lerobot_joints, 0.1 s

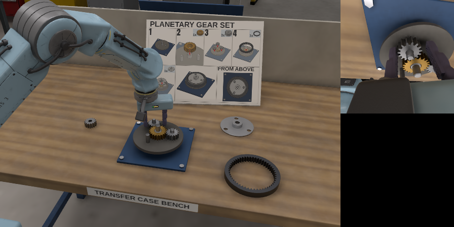R joints 44 46 18 85 -32 59 -55, 551 -324 60, 1 0 -100, 31 -95 0, 47. Torso joints 524. Base. Camera -240 -557 644, 81 17 -56, 20 -98 0
{"j1.pos": 44.2, "j2.pos": 46.4, "j3.pos": 17.7, "j4.pos": 85.3, "j5.pos": -32.0, "j6.pos": 58.9, "j7.pos": -55.2, "grip.pos": 65, "t1.pos": 524.0, "forward.pos": 0.0, "left.pos": 0.0, "turn_left.pos": 0.0}

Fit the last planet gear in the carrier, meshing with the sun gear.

{"j1.pos": 43.8, "j2.pos": 43.9, "j3.pos": 19.1, "j4.pos": 86.1, "j5.pos": -32.9, "j6.pos": 61.3, "j7.pos": -52.4, "grip.pos": 65, "t1.pos": 524.9, "forward.pos": 0.0, "left.pos": 0.2, "turn_left.pos": 0.0}
